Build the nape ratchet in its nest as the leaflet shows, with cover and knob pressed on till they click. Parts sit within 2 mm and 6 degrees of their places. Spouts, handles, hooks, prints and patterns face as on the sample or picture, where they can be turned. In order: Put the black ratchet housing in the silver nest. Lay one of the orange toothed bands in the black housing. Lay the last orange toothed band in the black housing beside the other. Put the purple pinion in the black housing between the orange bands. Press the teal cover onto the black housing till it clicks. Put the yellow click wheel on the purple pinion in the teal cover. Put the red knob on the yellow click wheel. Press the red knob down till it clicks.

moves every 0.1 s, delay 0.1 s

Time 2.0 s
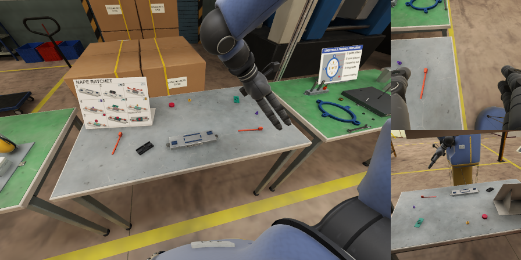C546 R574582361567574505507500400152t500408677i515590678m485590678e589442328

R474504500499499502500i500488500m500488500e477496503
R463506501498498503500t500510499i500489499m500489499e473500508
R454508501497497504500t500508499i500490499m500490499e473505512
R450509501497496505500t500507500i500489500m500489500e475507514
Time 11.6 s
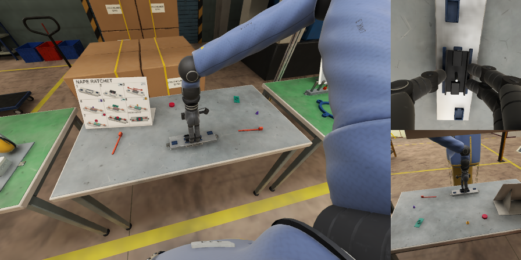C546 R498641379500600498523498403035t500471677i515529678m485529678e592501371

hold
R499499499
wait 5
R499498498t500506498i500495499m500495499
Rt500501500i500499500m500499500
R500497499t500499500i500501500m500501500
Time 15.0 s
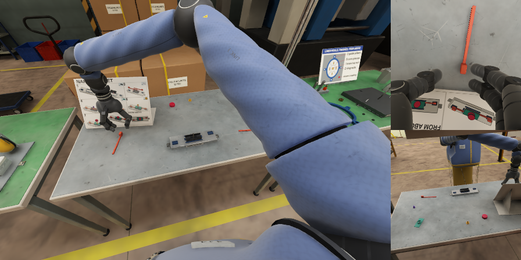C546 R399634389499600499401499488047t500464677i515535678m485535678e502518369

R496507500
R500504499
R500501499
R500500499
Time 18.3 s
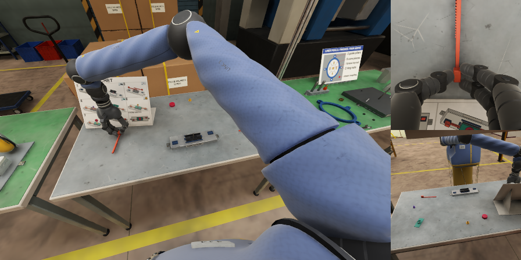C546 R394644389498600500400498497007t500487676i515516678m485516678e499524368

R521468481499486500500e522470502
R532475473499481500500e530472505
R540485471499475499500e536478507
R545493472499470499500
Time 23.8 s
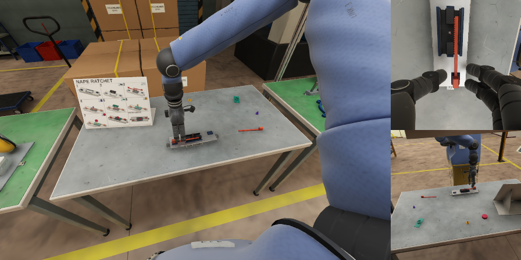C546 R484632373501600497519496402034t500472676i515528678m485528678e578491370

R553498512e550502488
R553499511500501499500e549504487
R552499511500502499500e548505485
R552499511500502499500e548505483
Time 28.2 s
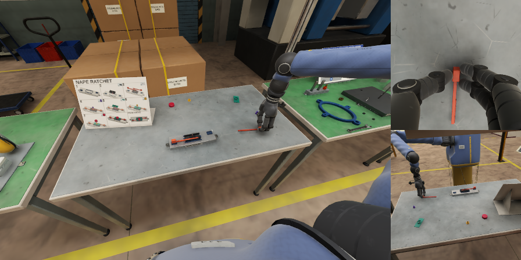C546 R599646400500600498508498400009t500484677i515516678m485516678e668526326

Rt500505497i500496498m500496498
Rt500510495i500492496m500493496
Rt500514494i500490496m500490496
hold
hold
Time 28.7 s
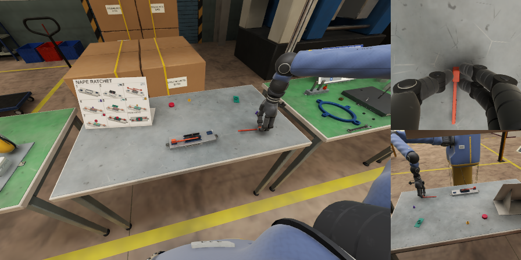C546 R599646400500600498508498400007t500485676i515515678m485515677e668526326

R499493498t500512495
R498486498i500490496
R495476499
R489468501
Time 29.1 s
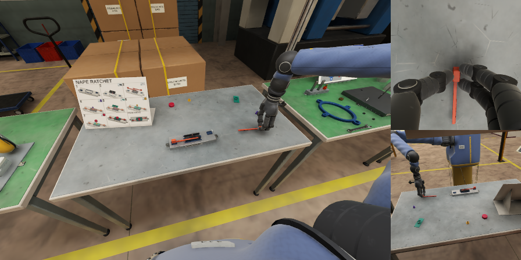C546 R599643400500600498508498400007t500485676i515515678m485515678e669525325

R476468502500499499500
R464474503500498499500e479480520
R455483503499498500500e474481525
R450492500499498500500e473487527
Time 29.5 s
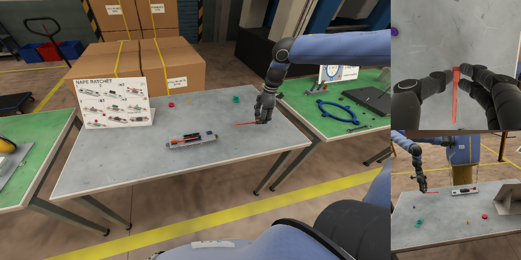C546 R589631401501600499509498400007t500485676i515515678m485515678e663519329

R449497498499497500500e471491528
R449498496e470491527
R450498493500498501500e470493525
R450498491500497501500e471494523
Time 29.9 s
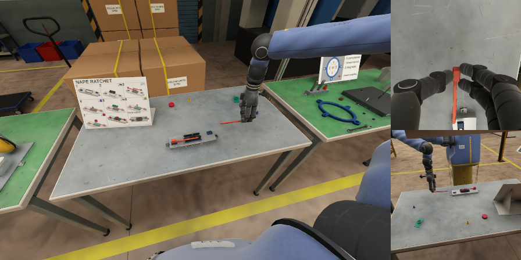C546 R568630401501600497512497401007t500485676i515515678m485515678e650512342

R450499489499497501500e471496523
R450499488499497501500e470497522
R451498486e471497520
R454500483500498501500e470499519
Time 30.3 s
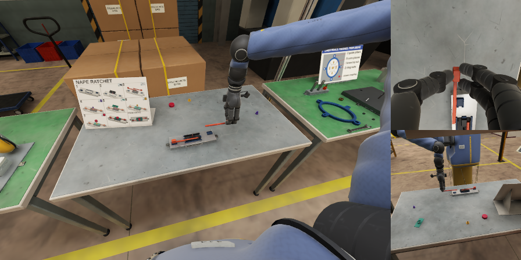C546 R546630397501600496517496402007t500485676i515515678m485515678e636509352

R457501482500498501500e472499517
R463504483499498501500
R473509487
R482512491
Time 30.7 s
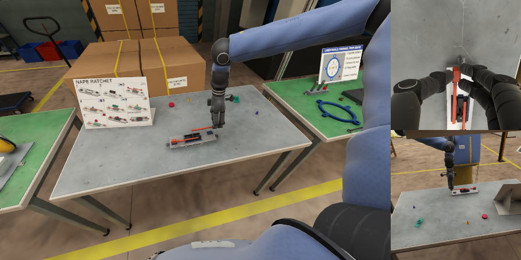C546 R527631390501600496520496402007t500485676i515515678m485515678e623507361

R491510495
R497506497
R499502498
hold
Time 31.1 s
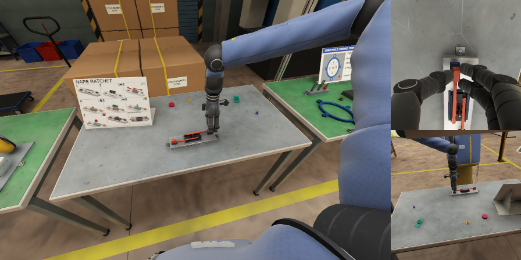C546 R522636388500600495520495402007t500485676i515515678m485515678e619510363

R499500499
hold
hold
hold
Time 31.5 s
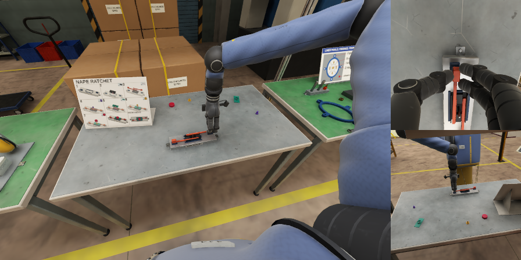C546 R522636388500600495520495402007t500485676i515515678m485515678e619511364

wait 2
R499498500500499500500
R499499501500498500500
hold
R499501499
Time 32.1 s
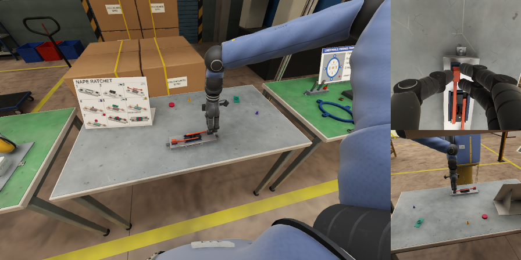C546 R522636388500600495522495402007t500485676i515515678m485515678e619511364

R499502499
R500503499
R500503499
R499503498
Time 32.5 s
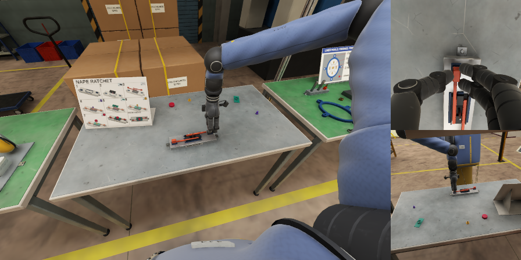C546 R522637388500600495522495403007t500485676i515515678m485515678e619511364

R499504498
R499503499500501499500
R499498499500500500500
hold
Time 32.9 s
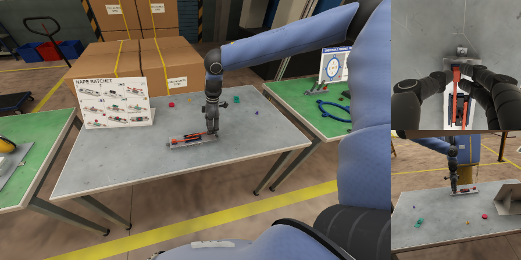C546 R522639388500600495521495402007t500485676i515515677m485515678e618512365

hold
hold
hold
hold
R500497499
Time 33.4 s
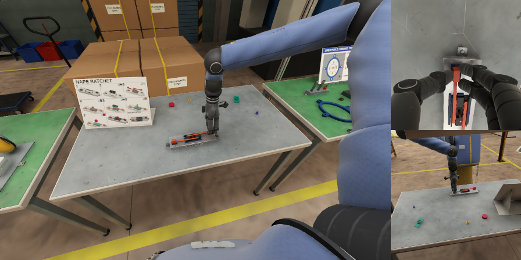C546 R522639388500600495522495403007t500485676i515515677m485515678e619512364

R500496499
hold
R499498499500500499500
hold
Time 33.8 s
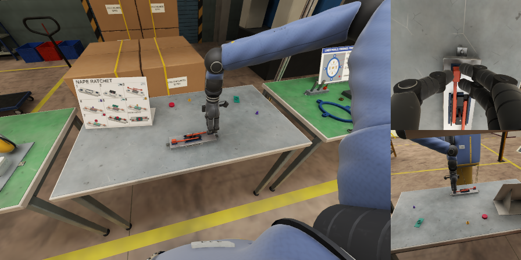C546 R522638388500600495522495403007t500485676i515515677m485515678e619512364

hold
hold
hold
R499499498499501501500
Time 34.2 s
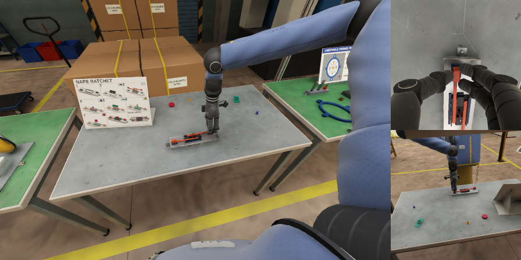C546 R522638388501600495522495403007t500485676i515515677m485515678e618512364

hold
hold
R499499499
R499500499
R499501498
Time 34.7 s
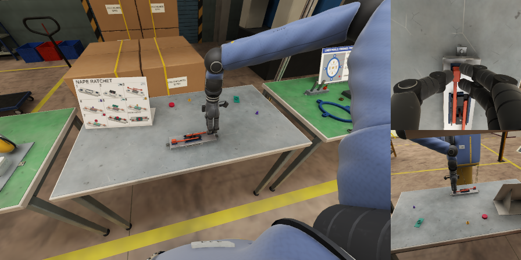C546 R522638388500600494521494402007t500485676i515515677m485515678e619512364

R499501498
R499502499
R500502499m500490496
R500501499
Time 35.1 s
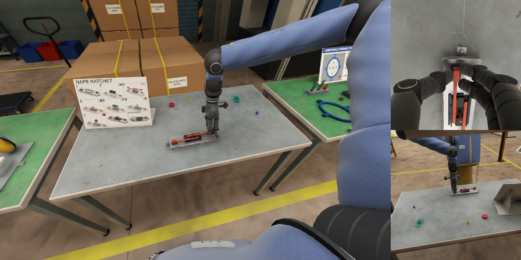C546 R522639388500600494521494402007t500485676i515515677m485515678e619513365

hold
hold
Rt500506498i500495498m500495498
R499499499t500499500i500499500m500499500
R499498499t500498500i500501500m500501500
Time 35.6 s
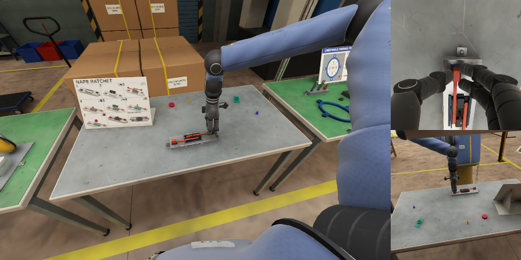C546 R522640388500600494521494402008t500485676i515515678m485515678e619513365

Rt500497500i500503500m500503500
R499497499t500497500i500504500m500504500
R499495499t500492500i500509500m500509500
R499491499t500488500i500511500m500512500
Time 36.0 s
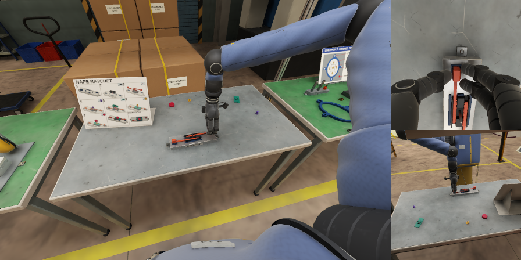C546 R522639388500600494521494402015t500481676i515518678m485518678e619513365

R498486498
R493479496i500506500
R484474493t500497500e493485499
R470478488e480485505
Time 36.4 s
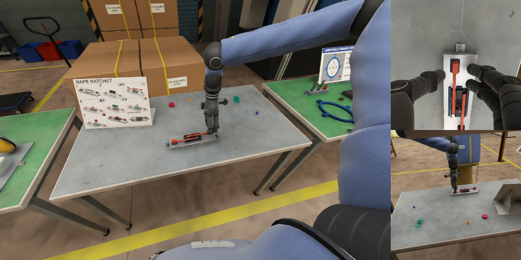C546 R520632387499600494521494402036t500470676i515529678m485529678e619510364

R459485484501500500500e468491511
R452493482e460497515
R451497481501500500500e458498515
R451499481501499500500e456499514
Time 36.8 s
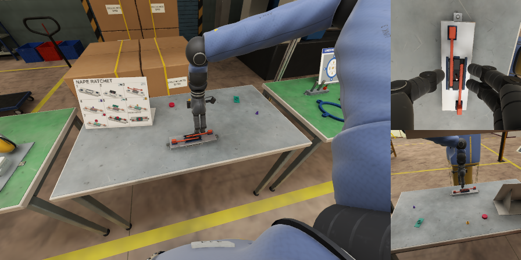C546 R502627381500600495521495402038t500469676i515529678m485530678e605505368

R451499481501499500500e456500513
R455501482501500500500e458502511
R460503484502500500500e463503509
R468506487e470506508
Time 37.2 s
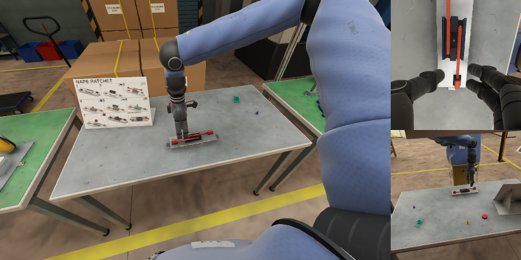C546 R482628373501600497522497402038t500469676i515529678m485530678e585503374

R477508490e478508506
R487508494
R495507497
R498503498
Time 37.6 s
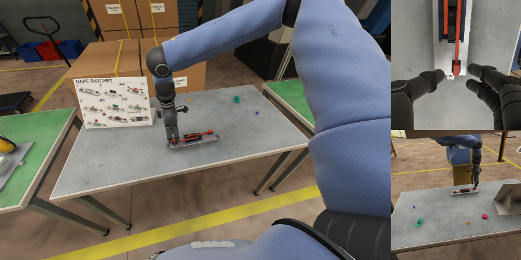C546 R474632370501600498522498402038t500469676i515529678m485530678e574505376

R499501498
hold
hold
R499499499
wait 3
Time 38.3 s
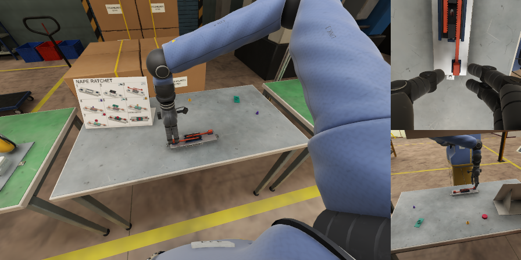C546 R473633370500600498522498402038t500469676i515529678m485530678e574506376

R500502498500499501500t500504500i500496500m500496500
R501506498500499502500
R501510499500500502500t500504500i500496500m500496500
R501511499500501502500t500504500i500496500m500496500
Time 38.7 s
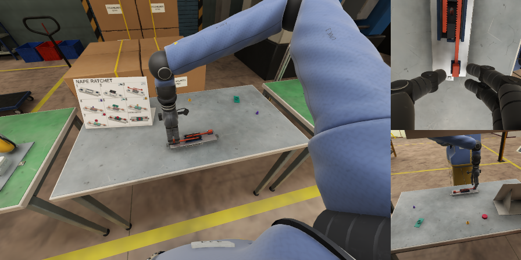C546 R474635370498600498523498403032t500472676i515526678m485527678e575508377

R500509499t500504500i500496500m500496500
R500506498t500504500i500496500m500496500
Rt500504500i500496500m500496500
R499499499t500504500i500496500m500496500
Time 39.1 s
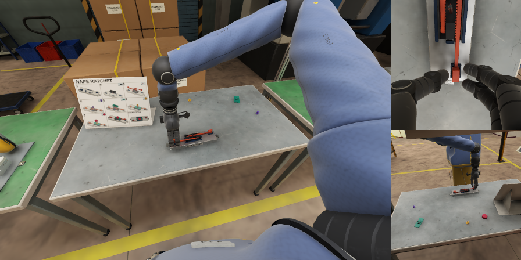C546 R474639369497600497522498402024t500476676i515523678m485523678e576512378

Rt500504500i500496500m500496500
Rt500504500i500496500m500496500
Rt500504500i500496500m500496500
Rt500504500i500496500m500496500
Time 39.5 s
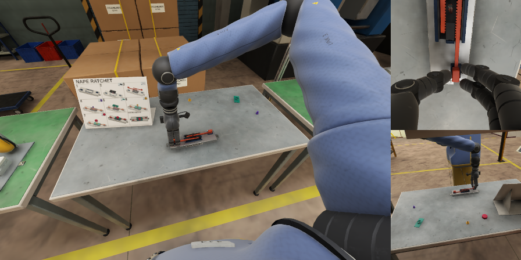C546 R474639370497600497522498402013t500482676i515517678m485518678e577512378

Rt500504500i500496500m500496500
Rt500499500i500501500m500499500
Rt500504498i500497499m500497499
Rt500510496i500493497m500493497
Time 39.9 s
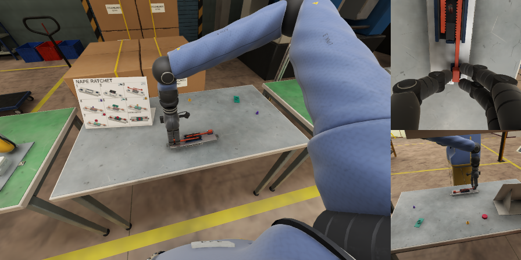C546 R474639370497600497522498402011t500483677i515516678m485516678e577512378

Rt500514494i500490496m500490496
hold
Rt500512495i500490496
R499498499498499498500m500490496
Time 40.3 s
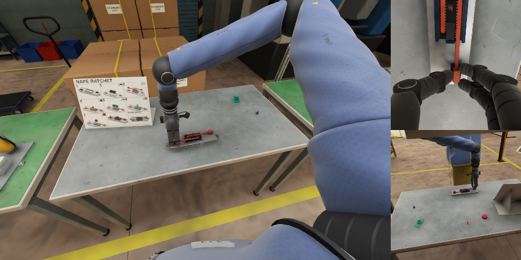C546 R474639370497600497522498402007t500485676i515515678m485515678e577512378

R499497500497498495500
R499498499498499496500
R499500499
R500502499
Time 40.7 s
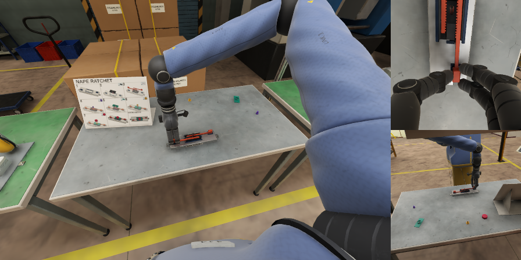C546 R474638370501600494523494403007t500485676i515515677m485515678e573511378

R500502499
R499502498
R499502498
R499501499
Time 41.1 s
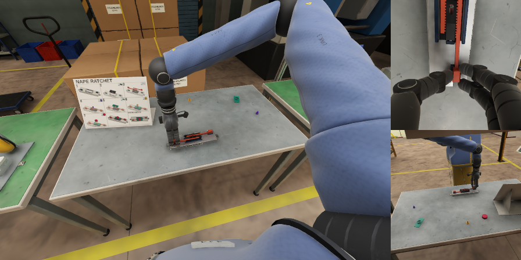C546 R474640370501600494523494403007t500485676i515515677m485515678e573512378

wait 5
R500500499
hold
hold
Rt500506498i500495498m500495498
R500499498t500501500i500499500m500499500
Rt500498500i500502500m500502500
R499498499t500497500i500503500m500503500
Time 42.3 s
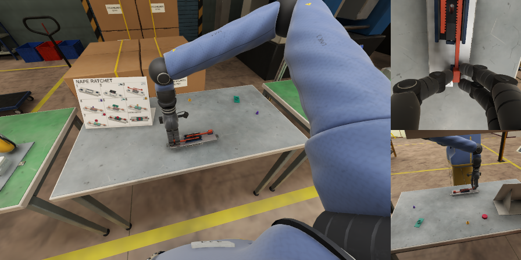C546 R474640370501600494523494403008t500484676i515515678m485515678e573512378

R499497499t500497500i500504500m500504500
R499495499t500492500i500508500m500507500
R499491499m500507500e501493498
R501486499
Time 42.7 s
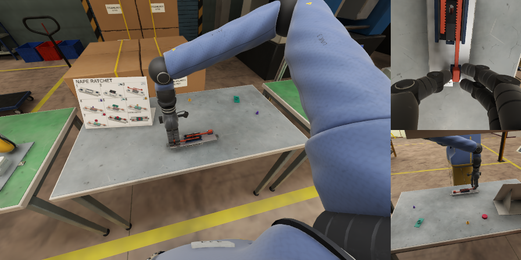C546 R474639370502600494523494403017t500480676i515520678m485519678e573512378

R509482504t500497500
R520481510501499499500
R532485516501496499500
R541492520502494499500e536493491
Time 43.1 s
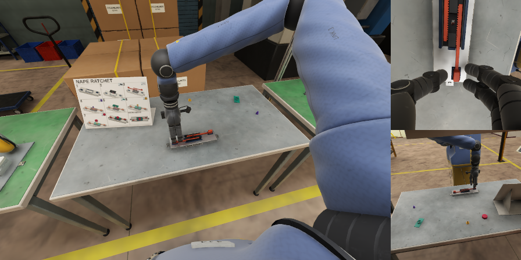C546 R477634371502600495524495403027t500474676i515524678m485524678e578507376

R546497523503492498500e535493490
R546498523504490497500e532493489
R545499523505489496500
R545498523506487495500
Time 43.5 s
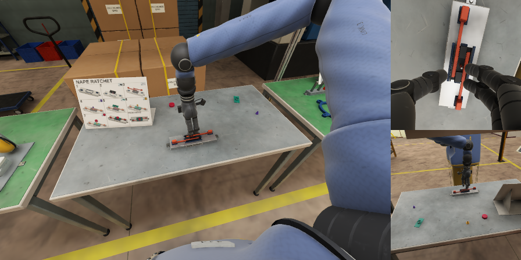C546 R496631381504600499533497406028t500474676i515525678m485525678e593503371

R546498523506484494500
R546499522506483493500e521495490
R546499522506483492500e520492489
R545499523506483492500
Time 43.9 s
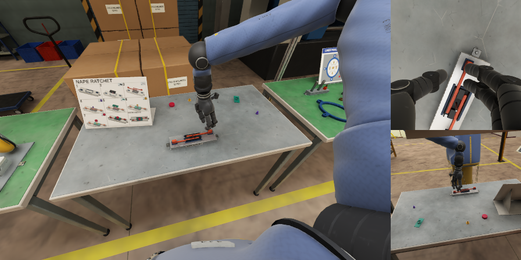C546 R519631393511599509556502417028t500474676i515525678m485525678e605501366

R545498523506483491500
R546499523505483491500e521499490
R546499523505483490500e522499489
R546498523505483490500e522501489
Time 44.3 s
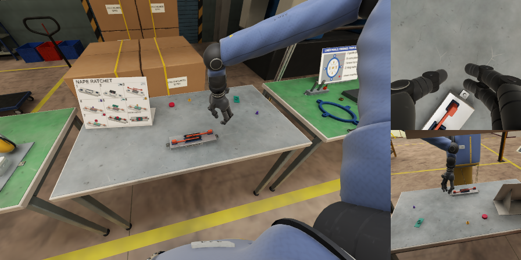C546 R540631404519596521575499434028t500474676i515525678m485525678e615499361

R545499522504483489500e523503489
R545499523504484489500e522503489
R545499523504484489500e521505489
R545499523504484488500e522506489
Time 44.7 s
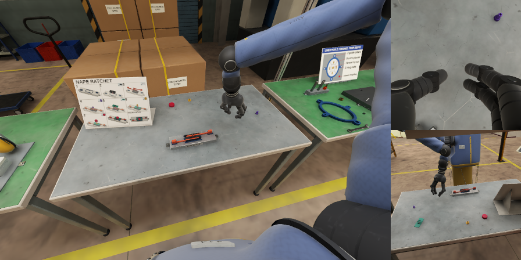C546 R560631415526591532589490455028t500474676i515525678m485525678e625499355

R546499523503485488500e521507489
R546498523503486488500e528517488
R546498523503488489500e534528487
R546501523502489490500e533526485
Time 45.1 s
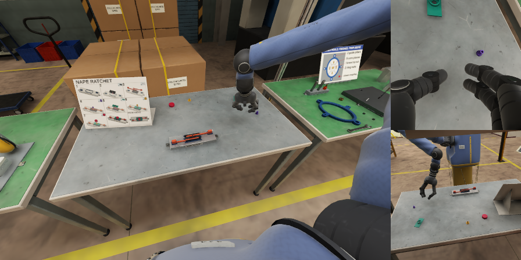C546 R581631426533585542594475476028t500474676i515525678m485525678e636502350

R542503522502491492500e532530485
R536506519502493493500e529531487
R528511514502495495500e521530492
R518514510502496496500e516529495
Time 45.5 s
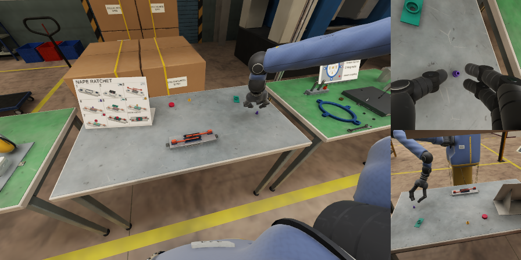C546 R598632434537580547593465487028t500474676i515525678m485525678e649514343

R509512505e509521498
R502508501501499499500e503511500
R499502499e501507501
Re501504500
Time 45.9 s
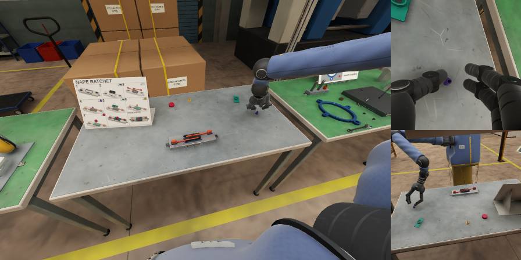C546 R605638438538578550592461491028t500474676i515525678m485525678e653521342

R499499499
hold
hold
hold
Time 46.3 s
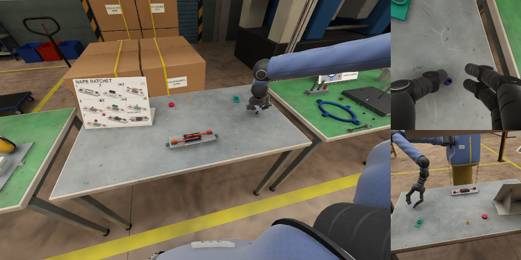C546 R605639439538578550592461491028t500474676i515525678m485525678e653522342

hold
hold
R499497498
hold
R499497499
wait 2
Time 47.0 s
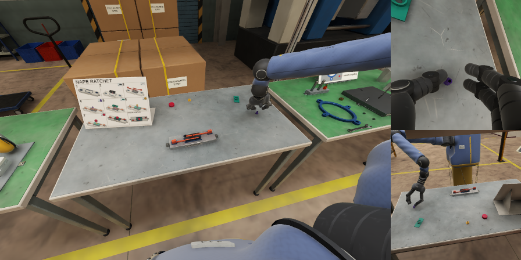C546 R605639438538578550592461491028t500474676i515525678m485525678e653521342

R498502498t500503500i500497500m500497500
R498506498t500504500i500496500m500496500
R498510499m500496500e501514503
R498512499t500504500i500496500m500496500e504521502
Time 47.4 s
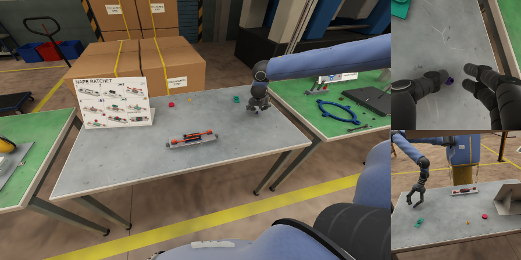C546 R605641438538577550592461491023t500477676i515522678m485522678e653522343

R499509498t500504500i500496500m500496500e503519502
R500504498t500504500i500496500m500496500
R500501498500500500500t500504500i500496500m500496500
R499500499t500504500i500496500m500496500
